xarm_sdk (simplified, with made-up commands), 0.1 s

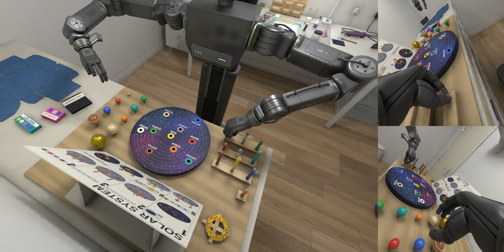R 453 -336 1012, 15 29 -95, 43 84 33, 30, tips 13 18 104, 20 60 105, 5 61 105, -8 34 55, -18 33 50. L 363 215 893, 1 -2 -100, -43 90 -2, 5, tips 13 -31 105, 17 -48 105, 2 -48 105, -8 -33 56, -18 -33 50. Base. Camera 847 221 1488, -57 -23 -79, -45 89 6
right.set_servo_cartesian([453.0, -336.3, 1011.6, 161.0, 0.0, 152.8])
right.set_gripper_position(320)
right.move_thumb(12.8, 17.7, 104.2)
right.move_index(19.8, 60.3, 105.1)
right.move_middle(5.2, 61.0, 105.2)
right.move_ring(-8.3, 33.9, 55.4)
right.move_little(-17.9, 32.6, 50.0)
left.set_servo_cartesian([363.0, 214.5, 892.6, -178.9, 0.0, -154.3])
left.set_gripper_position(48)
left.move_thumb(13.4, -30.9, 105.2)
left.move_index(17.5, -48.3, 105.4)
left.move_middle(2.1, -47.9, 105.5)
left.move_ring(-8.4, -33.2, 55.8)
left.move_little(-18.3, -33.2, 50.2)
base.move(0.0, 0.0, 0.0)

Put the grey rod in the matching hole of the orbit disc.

right.set_servo_cartesian([453.1, -336.2, 1011.6, 161.0, -0.1, 152.8])
right.move_thumb(12.8, 17.4, 104.6)
right.move_index(20.6, 60.8, 105.6)
right.move_middle(5.7, 61.0, 105.3)
right.move_ring(-8.5, 34.1, 55.5)
right.move_little(-17.9, 32.2, 50.8)
left.set_servo_cartesian([363.2, 214.7, 892.6, -178.9, 0.0, -154.3])
left.set_gripper_position(0)
left.move_thumb(12.3, -37.4, 103.3)
left.move_index(17.1, -47.3, 104.9)
left.move_middle(2.6, -44.0, 103.7)
left.move_little(-18.1, -33.2, 50.2)
base.move(0.2, 0.0, 0.0)
